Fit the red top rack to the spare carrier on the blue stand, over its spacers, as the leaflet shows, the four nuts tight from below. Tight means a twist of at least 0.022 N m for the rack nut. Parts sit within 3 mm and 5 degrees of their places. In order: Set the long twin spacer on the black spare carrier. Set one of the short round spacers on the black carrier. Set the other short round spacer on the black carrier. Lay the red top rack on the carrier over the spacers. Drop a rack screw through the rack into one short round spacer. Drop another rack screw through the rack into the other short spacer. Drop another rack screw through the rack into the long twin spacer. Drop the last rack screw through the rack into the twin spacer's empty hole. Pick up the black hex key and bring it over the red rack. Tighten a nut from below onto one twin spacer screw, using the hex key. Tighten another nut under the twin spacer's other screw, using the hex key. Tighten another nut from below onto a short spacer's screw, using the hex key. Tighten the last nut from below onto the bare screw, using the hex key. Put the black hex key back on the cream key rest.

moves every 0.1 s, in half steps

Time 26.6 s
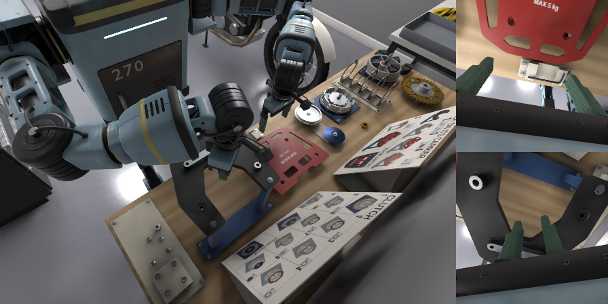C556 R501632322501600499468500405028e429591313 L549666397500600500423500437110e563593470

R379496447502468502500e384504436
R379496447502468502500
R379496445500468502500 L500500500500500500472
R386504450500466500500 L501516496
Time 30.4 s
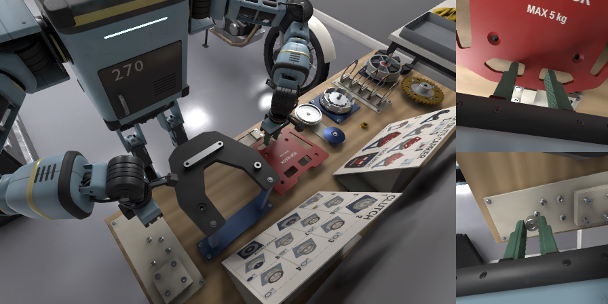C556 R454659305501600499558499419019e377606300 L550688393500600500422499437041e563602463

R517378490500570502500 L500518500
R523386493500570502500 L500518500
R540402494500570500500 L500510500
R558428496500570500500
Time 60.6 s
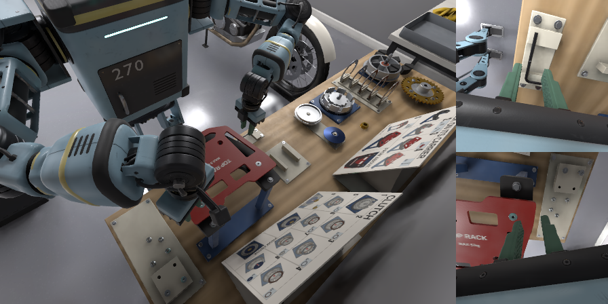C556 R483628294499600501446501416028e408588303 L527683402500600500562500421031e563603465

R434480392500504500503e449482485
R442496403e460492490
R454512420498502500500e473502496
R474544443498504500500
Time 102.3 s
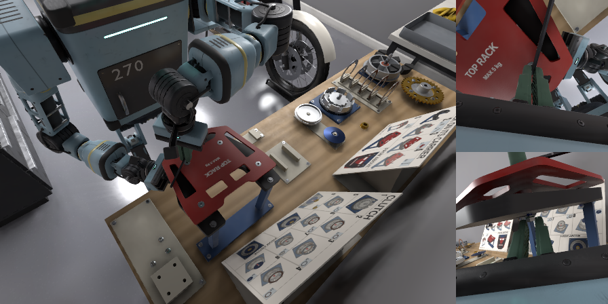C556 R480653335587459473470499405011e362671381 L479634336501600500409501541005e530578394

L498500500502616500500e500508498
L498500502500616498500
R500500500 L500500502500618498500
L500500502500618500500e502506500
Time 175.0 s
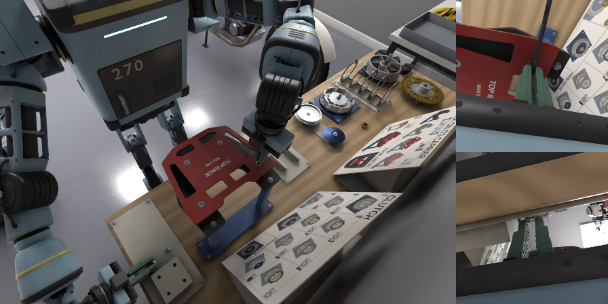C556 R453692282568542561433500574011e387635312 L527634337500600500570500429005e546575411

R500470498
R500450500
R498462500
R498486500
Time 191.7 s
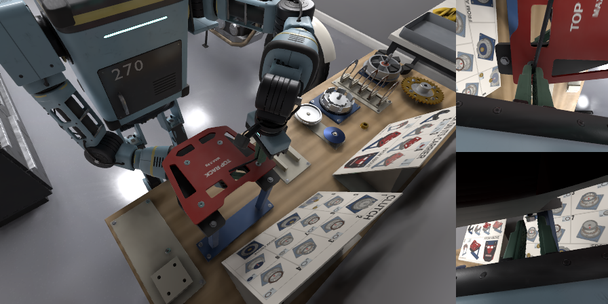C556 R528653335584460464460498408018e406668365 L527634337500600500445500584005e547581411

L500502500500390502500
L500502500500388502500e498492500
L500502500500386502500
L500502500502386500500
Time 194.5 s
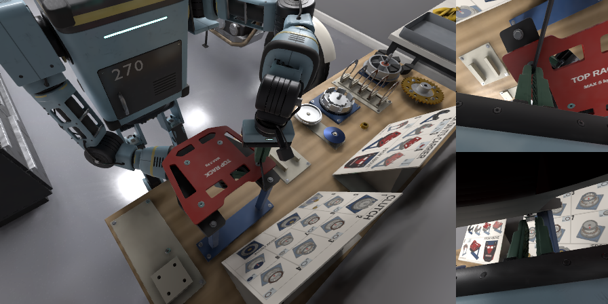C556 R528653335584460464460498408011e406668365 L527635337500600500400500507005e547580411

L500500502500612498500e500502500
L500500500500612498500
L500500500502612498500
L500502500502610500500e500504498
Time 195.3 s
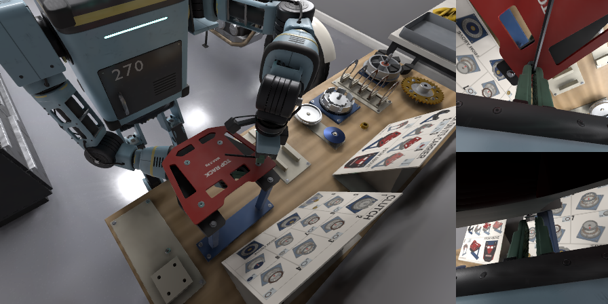C556 R528653335584460464460498408011e406668365 L527635337500600500521500598005e547582411

L500500500500610498500
L500500500500610498500e498502500
L500500500502612500500
L500500500502612500500
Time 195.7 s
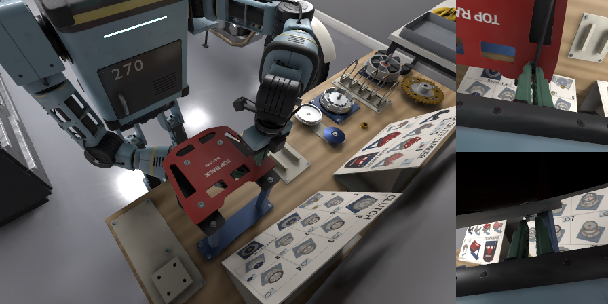C556 R528653335584460464460498408011e406667365 L527634337500600500587500549005e547583411

L500502500500614500500e502502500
L500500500500594500500
L500500500500548500500
hold
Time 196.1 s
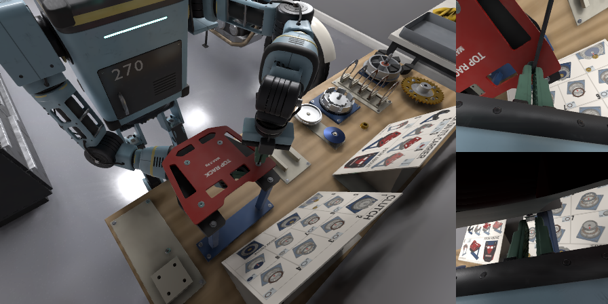C556 R528653335584460464460498408011e406668365 L527635337500600500599500487005e547583410

hold
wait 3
R500500502
hold
hold
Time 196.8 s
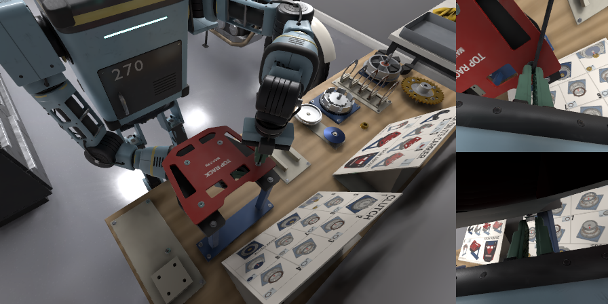C556 R528653335584460464460499408011e406668366 L527635337500600500599500487005e547583411

R500500502500500500510 L500500500500452500500
R500500502500500500507 L500500502500402500500e500494502
L502500502500388500500
L502500502500390500500
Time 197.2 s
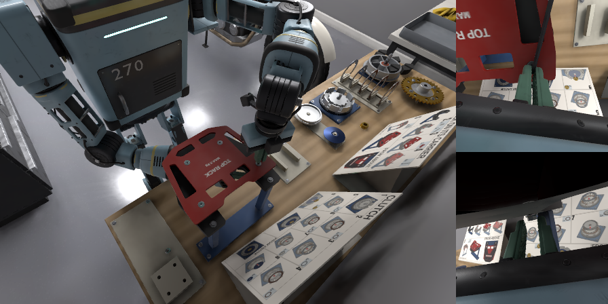C556 R528653335584460464460499408018e406668366 L527634337500600500590500543005e547583411

L500502500500390500500e500496502
L500502502500388500500
L500500502500388502500
L500500502500390502500e500494500
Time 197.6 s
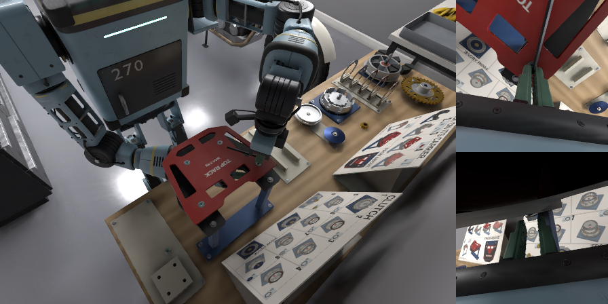C556 R528653335584460464460499408018e406668366 L527635337500600500527500596005e547583411

L500500502502388500500
L500500502502388500500
L500502500500390502500e500494500
L500500500500390502500
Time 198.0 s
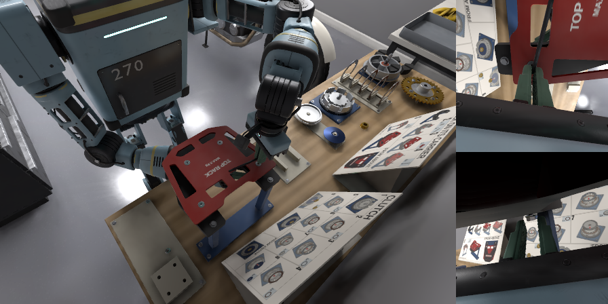C556 R528653335584460464460499408018e406668366 L527635337500600500446500584005e547581411

L500500502500388500500
L498500500500388500500e500494500
L498500500500388502500
L500500500500386502500e498492500
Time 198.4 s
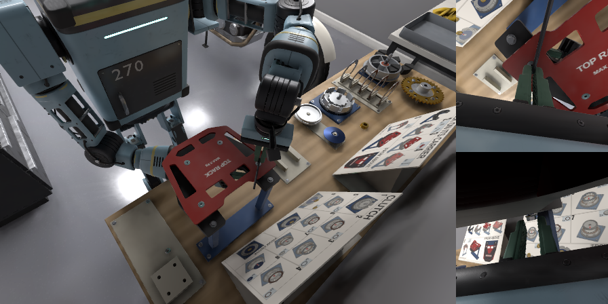C556 R528653335584460464460499408018e406668366 L527635337500600500401500514005e547580411

L500500500500384502500
L500500500500382502500
L498502500500384502500e498492498
L500502500500384500500
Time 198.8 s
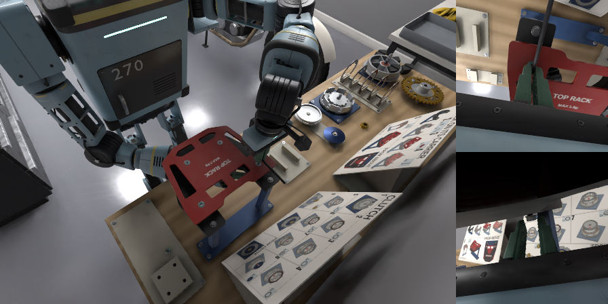C556 R528653335584460464460499408018e406668366 L527635337500600500426500432005e547579411

L500502500500382500500
L500500500500382502500e498492498
L500500500500384502500
L500500500500384502500
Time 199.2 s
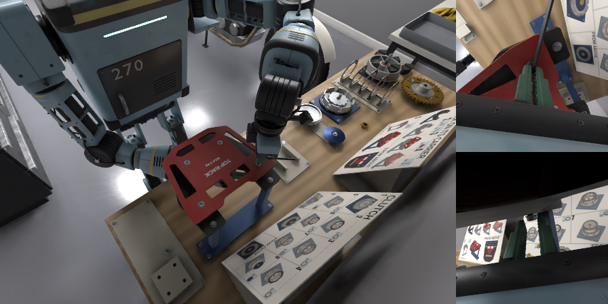C556 R528653335584460464460499408018e406668366 L527635337500600500507500400005e546577411

L500502500500406500500e500492500
L500500500500452500500
hold
hold
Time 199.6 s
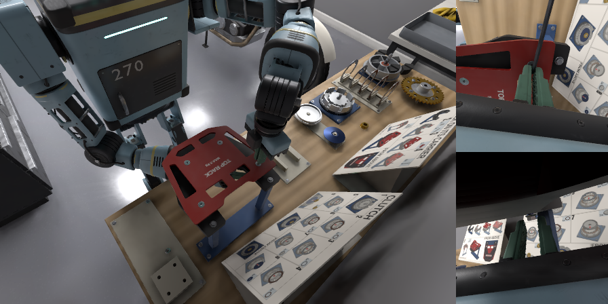C556 R528653335584460464460499408018e406668366 L527635337500600500548500412005e546576411

L500500500500500500500
hold
hold
R500500500500500500482 L500500500500550500500
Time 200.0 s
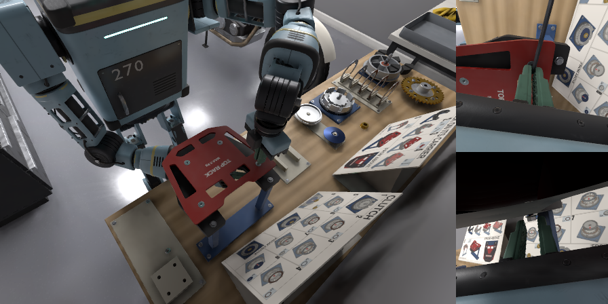C556 R528653335584460464460499408018e406668366 L527635337500600500544500410005e546576411

L500500500500598500500
L500500500500614500500e500506500
L500500500500616500500
L500500500500616498500
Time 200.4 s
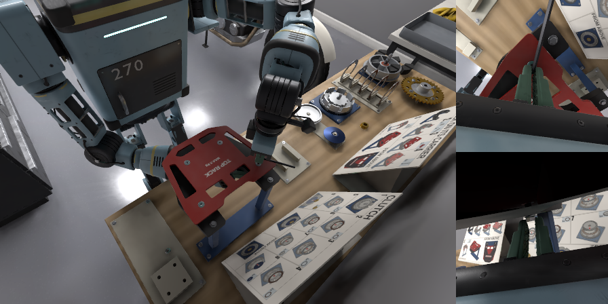C556 R528653335584460464460499408011e406668366 L527635337500600500459500409005e547578411

L500502502500616498500e502506500
L500500502500616500500
L500500502500618500500
L500500502500616498500e500504500
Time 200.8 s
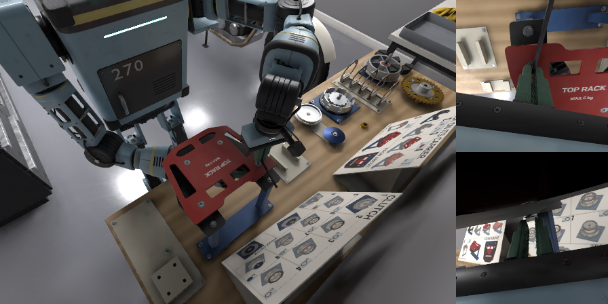C556 R528653335584460464460499408011e406668366 L527635337500600500403500474005e547580411

L500500502500616498500
L500500500502614498500
L500502500502612500500e500502498
L500500502500612500500
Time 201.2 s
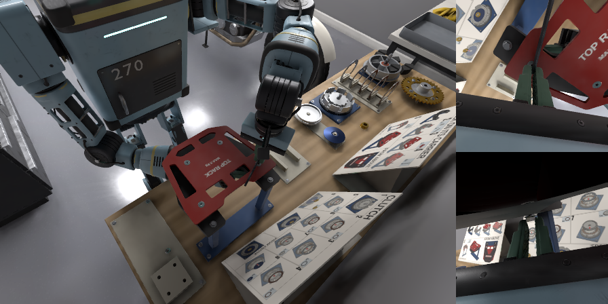C556 R528653335584460464460499408011e406668366 L527635337500600500418500557005e547580411

L500500502500612500500
R500500500 L500500502500612498500e500504500
L500500500500612498500
L500500500500612500500
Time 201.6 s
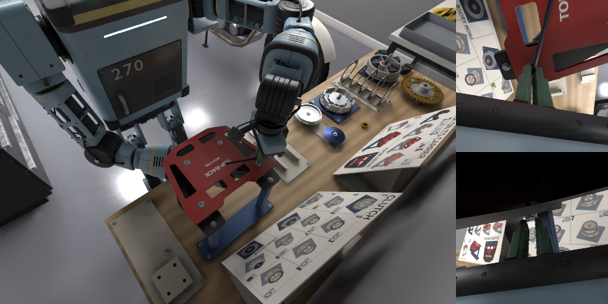C556 R528653335584460464460499408011e406668366 L527635337500600500489500599005e547582411

L502500500502610500500e500502498
L500500500500612498500
L500500500500612498500
L500500500500610500500e500502500
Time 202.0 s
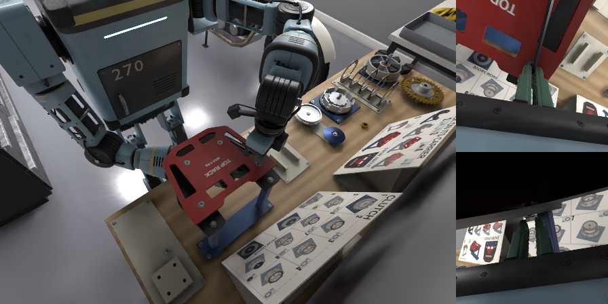C556 R528653335584460464460499408011e406668366 L527635337500600500568500574005e547583411

L500500500500612500500
L500500500500612498500
L500500500500614498500e500500500
L500500500500592500500
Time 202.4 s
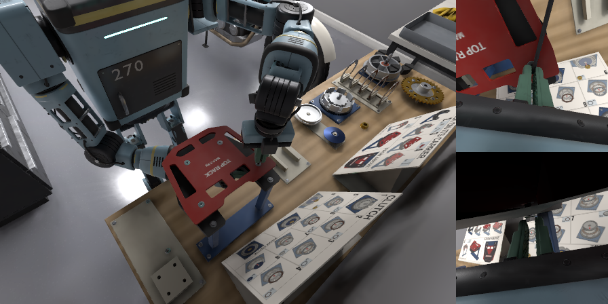C556 R528653335584460464460499408011e406668366 L527635337500600500600500498005e547583411

L500500500500546500500
L500500500500512500500
hold
hold
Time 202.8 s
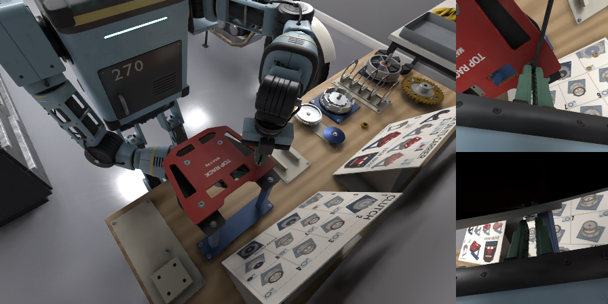C556 R528653335584460464460499408011e406668366 L527635337500600500599500487005e547583411

R500500502500500500510 L500500502500452500500
R500500502500500500507 L502500502500402502500e500496502
R500500500 L502500502500384502500
L500500502500384500500
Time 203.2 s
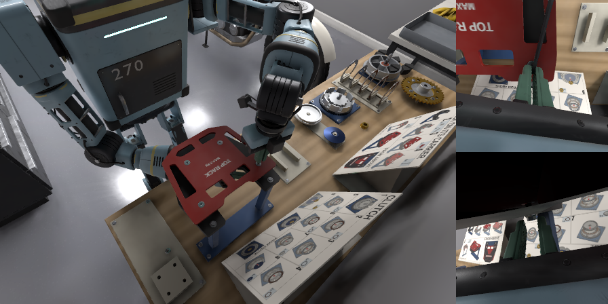C556 R528653335584460464460499408018e406668366 L527634337500600500584500554005e547583411

L500502500500384500500e500494500
L500502502500384502500
L500500502500386502500
L500500502502388502500e498494498
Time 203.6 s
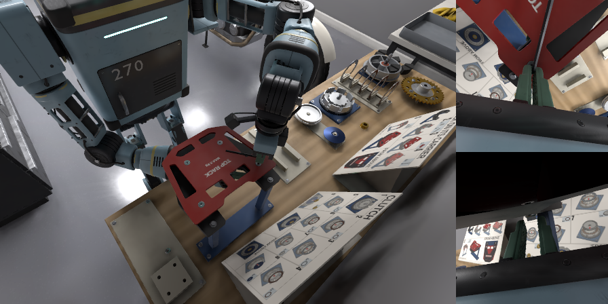C556 R528653335584460464460499408018e406668366 L527635337500600499513501599005e548583411

L500500502502388502500
L500502500502390500500
L500502500500388500500e500494500
L500500502500384500500
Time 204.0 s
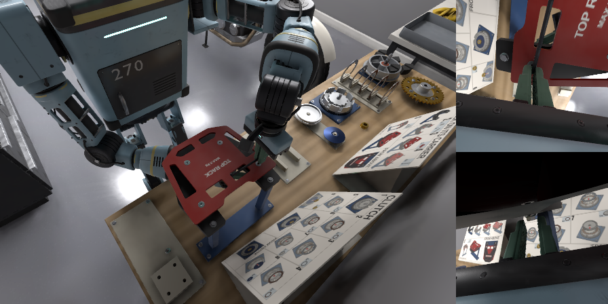C556 R528653335584460464460499408018e406668366 L527635337500600500433500574005e547581411

L500500502500382502500
L500500500500384502500e498492500
L500500500500384502500
L498500500502384502500
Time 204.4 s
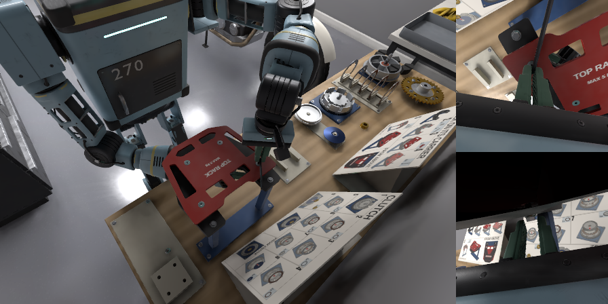C556 R528653335584460464460499408018e406668366 L527635337500600500400500494005e547580411

L498502500502386502500e498492498
L500502500500384500500
L500500500500382500500
L500500500500384502500e498492500
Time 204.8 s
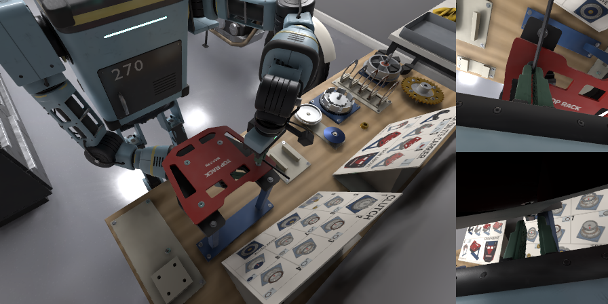C556 R528653335584460464460499408018e406668366 L527635337500600500441500419005e547579411

L500500500500384502500
L500500500500384500500
L500502500500384500500e498490500
L500500500500384500500
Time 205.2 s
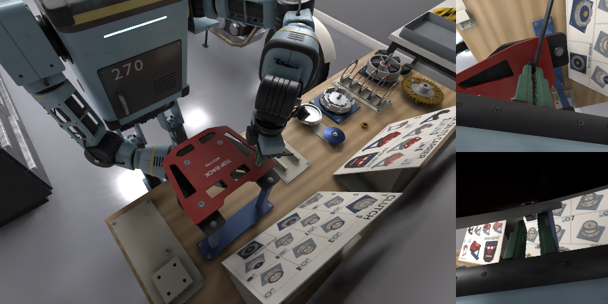C556 R528653335584460464460499408018e406668366 L527635337500600500526500403005e546577411

L502500500500382502500
L502500500500386502500e500490500
L500500500500424500500
L500500500500472498500
